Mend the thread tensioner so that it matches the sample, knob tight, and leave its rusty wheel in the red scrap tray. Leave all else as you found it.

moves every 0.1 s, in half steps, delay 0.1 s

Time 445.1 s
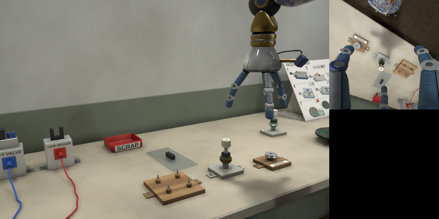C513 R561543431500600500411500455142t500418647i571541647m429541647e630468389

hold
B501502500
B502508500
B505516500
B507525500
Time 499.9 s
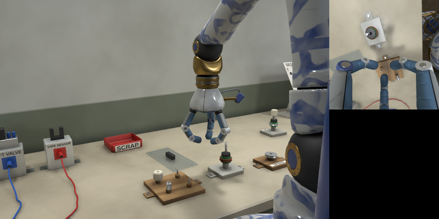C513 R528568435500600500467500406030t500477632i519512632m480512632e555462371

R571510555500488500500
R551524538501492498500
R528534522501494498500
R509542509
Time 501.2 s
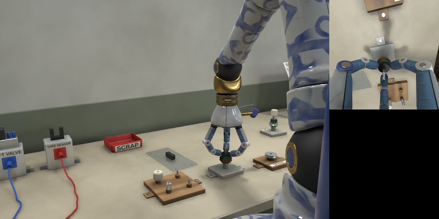C513 R544582447500600500476500403029t500478632i519511632m481512632e560467386

Rt500504500i496498500m504498500
Rt500498500i496497500m504498500
Rt500500499i499499499m501499499
Rt500503498i497498497m504498497
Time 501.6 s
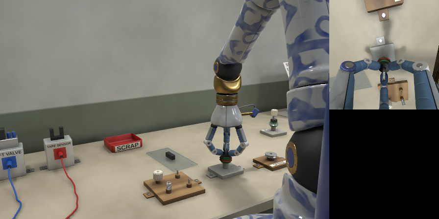C513 R544581447500600500476500403020t500481633i516509633m485509633e560467386

Rt500503498
Rt500504499i496498498m504498498
Rt500504498i494497497m505497497
Rt500505498m505496497
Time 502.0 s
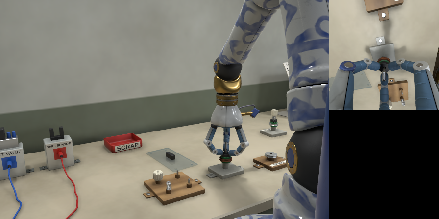C513 R543582447500600500476500403020t500482632i516509632m485509632e560467386

Ri493496496m506495496
hold
R500500500t500506497i491495495m507495495
R500486500
R500470500
R500456500
R500452500
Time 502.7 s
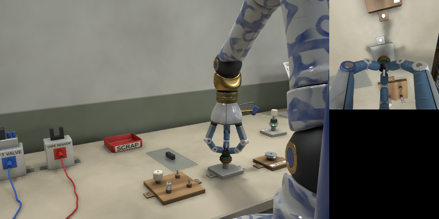C513 R543580447500600500476500403019t500482633i515509632m485509632e560467384

R500452500
R494456498500502500500
R473468490500508500500
R447484482500512500500
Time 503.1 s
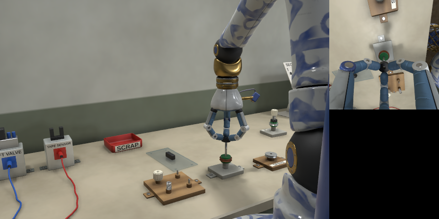C513 R543569447500600500476500403019t500482633i515509632m485509632e559464379

R424502473500516500500t500507495m508495495
R410516468500518500500
R407530466499518502500
R408538467499518502500
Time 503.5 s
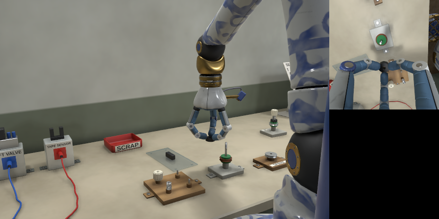C513 R529568442500600500465500406019t500482632i516509632m485509632e555464377

R416546470500518500500
R424552473500516500500
R449552481500512503500
R477544491500506503500
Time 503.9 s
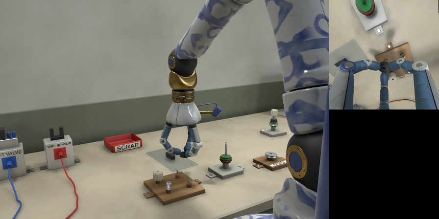C513 R511578436501600500454500411019t500482632i516509632m485509632e549467382

R494526498
R498510499
hold
hold
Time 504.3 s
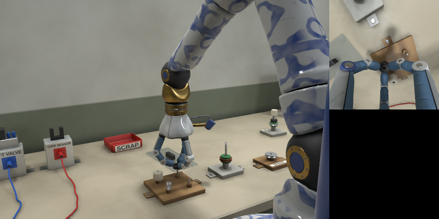C513 R508584434500600500451500413019t500482632i516509632m485509632e546468385

hold
Rt500507496i490496494
R502504501
R502508501
R500510500
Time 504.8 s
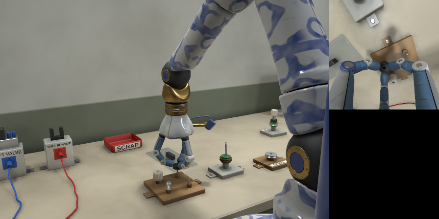C513 R508584434500600500451500413019t500482632i515509632m485509632e546468385

R500510500
R500512500
R500512500
R500512500
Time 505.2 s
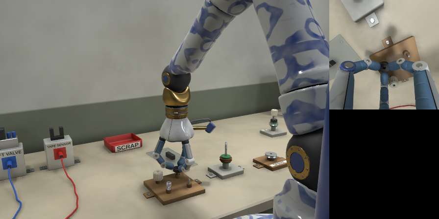C513 R508587434500600500451500413019t500482632i515509632m485509632e546469387

R500510500
R500508500
R500504500
hold
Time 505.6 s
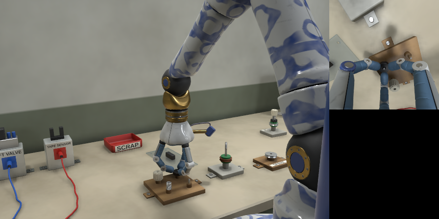C513 R508589435500600500451500413019t500482632i515509632m485509632e545470388

R500502500
hold
Rt500504498i494497497m504497498
Rt500501500i499500500m501500500
Rt500499500i501500500m499500500
Rt500498500i502501500m498501500
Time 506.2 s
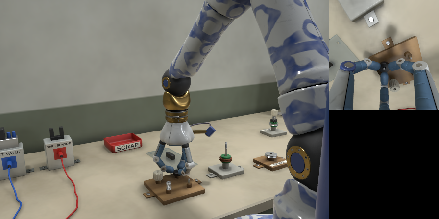C513 R508589435500600500451500413019t500482633i515509632m485509632e545470388

Rt500497500i503502500
Rt500497500i503502500m497502500
hold
Rm498501500
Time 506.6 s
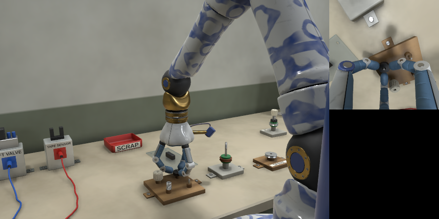C513 R508589435500600500451500413024t500480633i517510632m484510632e545470388

R500490500t500496500i503502500m496502500
R502472501
R512452504500498500500
R532432510500492500500
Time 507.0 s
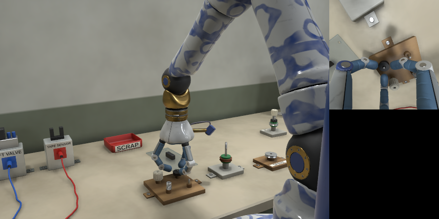C513 R508588435500600500451500413030t500477632i520512632m480512632e546469387

R555428519500486500500
R576434527498482499500
R592448533498480499500
R600462536498480499500
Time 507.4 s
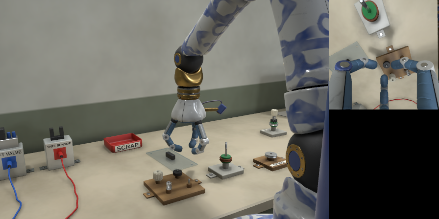C513 R518573438500600500459500409034t500475632i521513632m479513632e552465379

R598478535501482498500
R590496532501482498500
R570516525501486498500
R541534514498492499500
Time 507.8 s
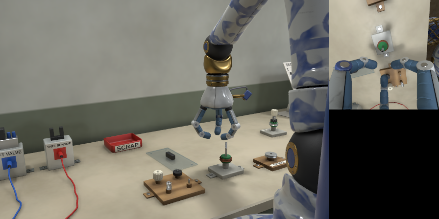C513 R536568444500600500470500404034t500475632i521513632m479513632e558464377

R515546506
R502550501
R500550500
R500546500
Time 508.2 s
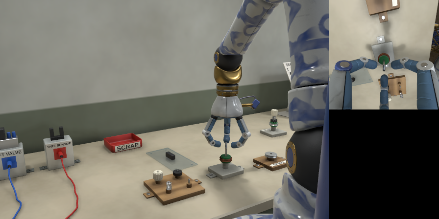C513 R544577447500600499476499403034t500475632i521513632m479513632e560466383

R500536500
hold
R500504500
hold
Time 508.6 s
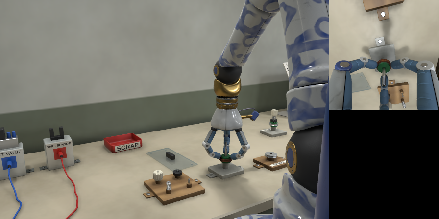C513 R544584447500600499476499403034t500475632i521513632m479513632e560468387

R500500500t500506500i496497500m504497500
hold
Rt500506500i496497500
Rt500504500i496498500m504498500
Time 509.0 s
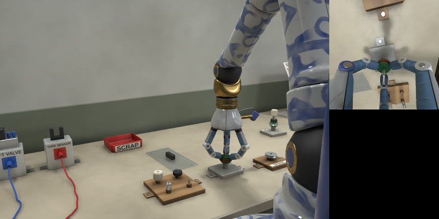C513 R544584447500600499476499403026t500480633i518511633m482510632e560468387

Rt500499500i499500500m501500500
Rt500501498i496498498m504498498
Ri496498497m504498497
Rt500503498i495497497m505497497
hold
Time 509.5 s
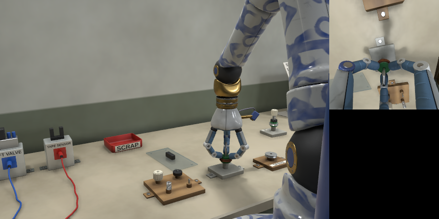C513 R544584447500600499476499403023t500480632i516509632m483509632e560468387

Rt500504499
Rt500504498i494497497m506497497
R500492500t500505498
R500476500m506496497
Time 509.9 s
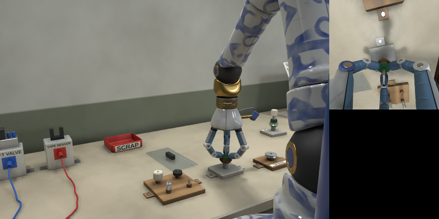C513 R544584447500600499476499403022t500480632i517509632m484510632e560468387

R500460500
R500452500
R498450499
R498450499
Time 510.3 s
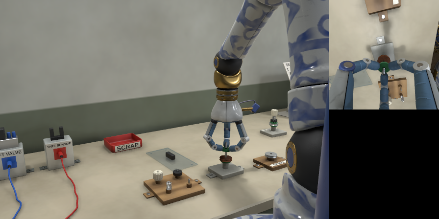C513 R544577447500600500476500403022t500481632i517509632m484510632e560466383

R488458489500502500500
R467472470500508500500
R445490449500514500500
R430506436500518500500
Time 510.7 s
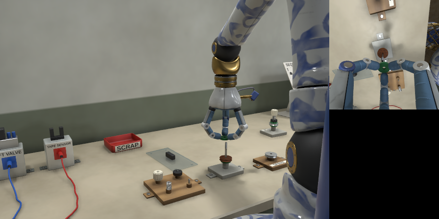C513 R541568444500600500473500404022t500481633i517509632m484510632e559464377

R422522430500520500500
R420532429499520502500t500505497i493496496m506495496
R427542434499520502500t500506497i492496495m507494495
R435552440499518502500t500506496i491495494m508494494
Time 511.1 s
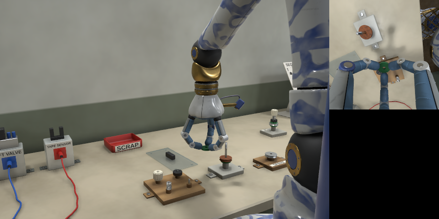C513 R527571432501600500462501408022t500481633i517509632m484510632e555462371

R451556455499514502500
R475550477
R491536491
R500518497t500506497i492496496m507495496
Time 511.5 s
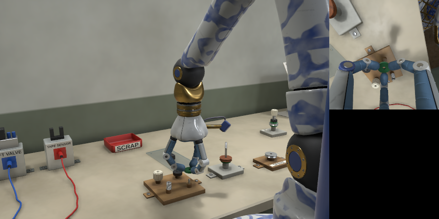C513 R515582421500600500452500413022t500481633i516509632m484509632e551463374

R500504500500500500500t500504497i494497496m505495496
hold
hold
hold
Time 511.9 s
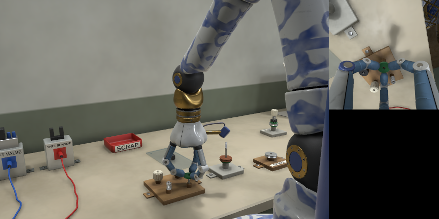C513 R515585421500600500451500413022t500480632i516509632m484509632e550464376

R502502501
R500506503
R500508503
R499510502
R500512500
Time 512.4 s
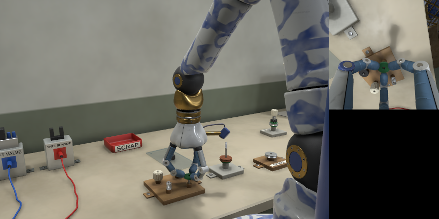C513 R515586421500600500451500413022t500480632i516509632m484509632e550464377

R500512500
R500510500
R500510500
R500512500
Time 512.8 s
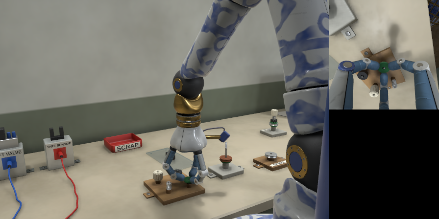C513 R515588421500600500452500413022t500480632i516509632m484509632e549465379

hold
hold
R500500500
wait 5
Rt500503499i497498499m503497498
Rt500501500i499500500m501499500
Rt500499500i501500500m499500500
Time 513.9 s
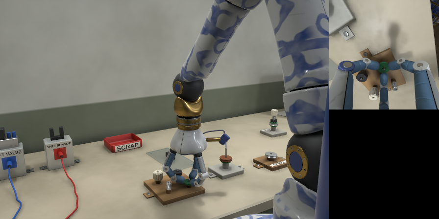C513 R515590421500600500451500413022t500480632i516509632m484509632e549466380

Rt500498500i502501500m498501500
Rt500497500
Ri503502500m497502500
hold
hold
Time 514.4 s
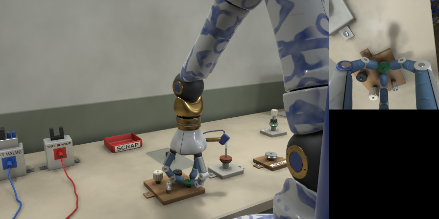C513 R515590421500600500451500413027t500477632i518510632m482510632e549466380

R500492500
R500478500
R505458503t500496500i504503500m496503500
R515440513500496500500
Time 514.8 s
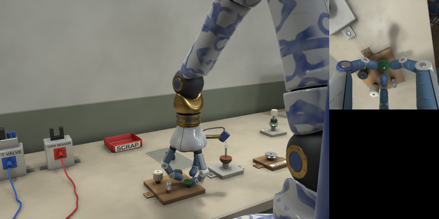C513 R515587421500600500452500413030t500477632i520511632m480511632e550465379

R530432526500490500500
R546434542500486500500
R561444555500484500500
R570454564498482499500
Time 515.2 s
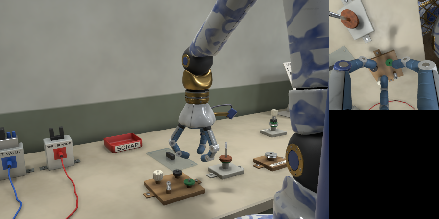C513 R522573428499600500458500409039t500473632i524514632m476514632e554462371

R575468567500480497500
R576480569501482498500
R571494562501484498500
R554514548500486500500
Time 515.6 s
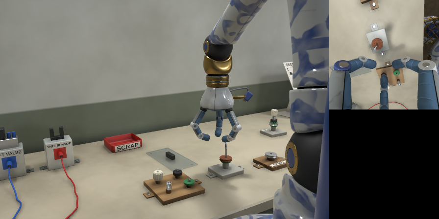C513 R535568440500600500469500405039t500473632i524514632m476514632e558463374

R533530530
R515542513501496498500
R505546503
R500548500
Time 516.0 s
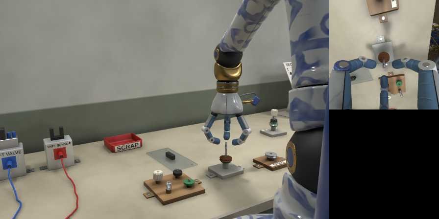C513 R544574447500600499476499403039t500473632i524514632m476514632e560465381

R498546499
R498544499
R500534500
R500518500
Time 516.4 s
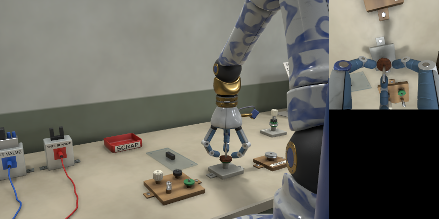C513 R543583447500600500476500403039t500473632i524514632m476514632e560468386

R500504500
hold
Rt500505500i497498500m503498500
Rt500506500i496498500m504498500
Ri496498500m504498500
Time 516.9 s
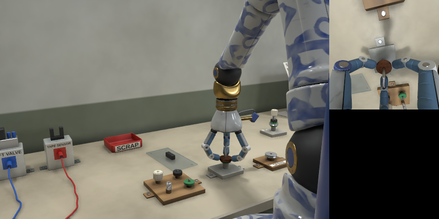C513 R544585447500600500476500403038t500474632i523514632m477514632e560469388

Rt500500501i496498500m504498500
Rt500498500i500499500m500499500
Rt500501498i497498498m503498498
Rt500502498i496498498m504498498
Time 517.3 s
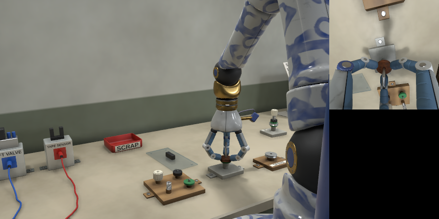C513 R544585447500600500476500403030t500476633i520511632m480511632e560469388

Rt500503499m504498498
Rt500504499i495497498m505497498
Rt500504498i494497497
Rt500505498i493496497m506496497
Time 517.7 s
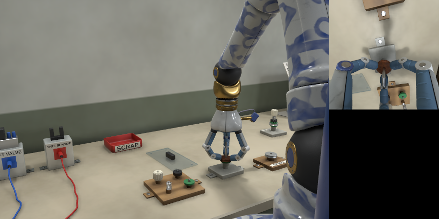C513 R543585447500600500476500403029t500477632i520511632m481511632e560469388

R500494500i492496496m507496496
R500478500t500506497m507495495
R500460500i491496494m508495495
R500450500
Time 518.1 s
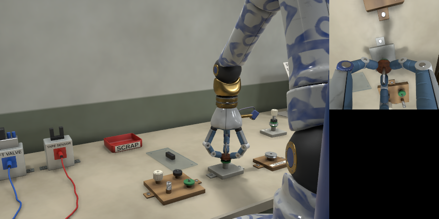C513 R544583447500600500476500403029t500477633i520511632m481511632e560468387

R500448500
R500448500
R495450504499502502500
R482456512500504503500
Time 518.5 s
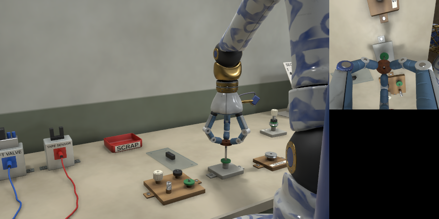C513 R543571447500600500476500403029t500477633i520511632m481511632e560465381

R462464527502510504500
R437474544503520507500
R418482557502530511500
R410490561504538515500
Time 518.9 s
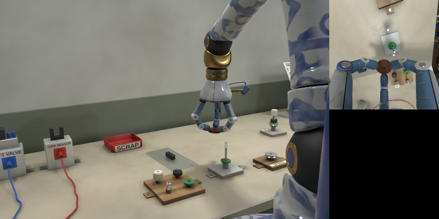C513 R534564454497600501466500406029t500477633i520511632m481511632e559466382

R409496563507542517500
R409500563507544517500
R409502563507546517500
R409504563507546517500
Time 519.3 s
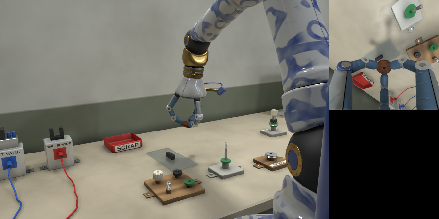C513 R515564467487599507439498420029t500477633i520511632m481511632e554471391

R407506562509546519500
R408510565509546519500
R409512563509546519500
R409514563509546519500
